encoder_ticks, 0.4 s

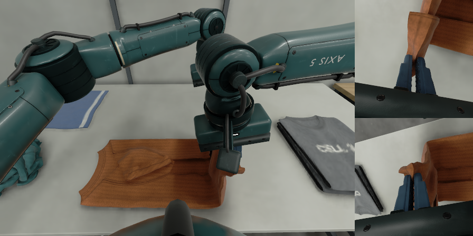R joints 111 28 -92 127 -69 101 -82, 294 -113 1056, -1 -27 -96, 0 96 -27, 4. L joints 98 -3 -86 61 100 -84 64, 506 -116 1057, 2 -25 -97, 1 97 -25, 8. Torso joints 401. Base. Head 0 42. Camera 113 1 1335, 74 0 -67, 0 -100 0
3308,2365,996,3488,1269,3193,1110,4,3161,2019,1073,2747,3186,1097,2776,8,401,0,0,2048,2049,2527

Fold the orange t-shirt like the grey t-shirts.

3399,2227,966,3377,1357,3190,1111,1,3168,2134,1111,2850,3213,1094,2769,7,401,0,0,2048,2049,2527
